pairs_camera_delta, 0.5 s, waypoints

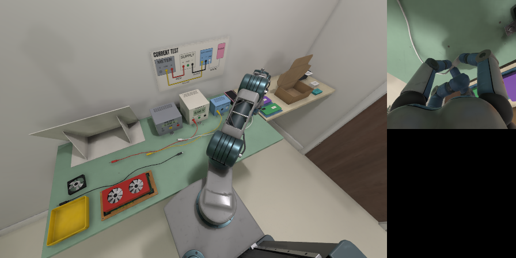R 398 -97 955, 5 69 73, 86 -40 31, 2, tips 0 -12 159, 36 0 157, 0 8 156, 24 0 98. Base. Head -28 51. Camera 737, 0 -62 -78

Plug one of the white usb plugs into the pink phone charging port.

position x=+0 y=-2 z=-3 rotation rx=-0.1 ry=-0.1 rz=+0.0 grip=-2 thumb thumb_x=+0 thumb_y=+7 thumb_z=-4 index index_x=-4 index_y=+0 index_z=+0 middle middle_x=+0 middle_y=-9 middle_z=-5 ring ring_x=+0 ring_y=+0 ring_z=+1 | base forward=+0 left=+0 turn_left=+0.0 | head pan=+0.1 tilt=+0.0
